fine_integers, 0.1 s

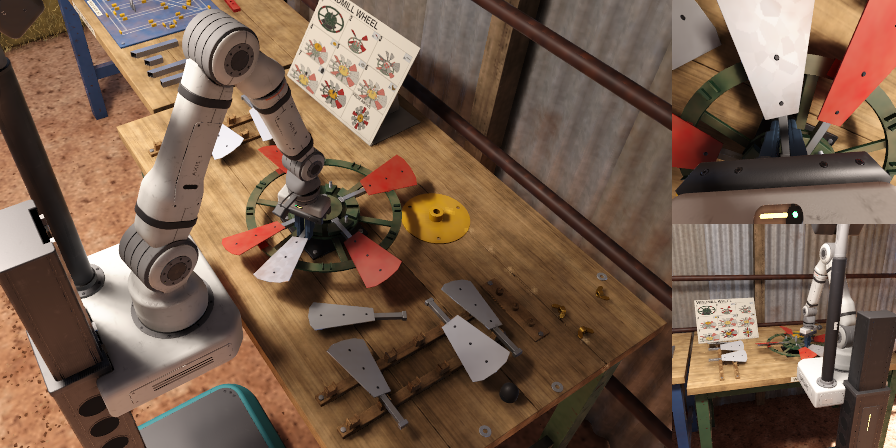R 407 64 74, 0 0 -100, -51 86 0, 11. Base. Camera -102 -830 1202, 38 57 -73, 84 -53 2
40736,6366,7351,-8290,30252,29,1139,0,0,0

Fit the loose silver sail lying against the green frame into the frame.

40696,6286,7325,-8290,30268,23,2440,1,3,-5
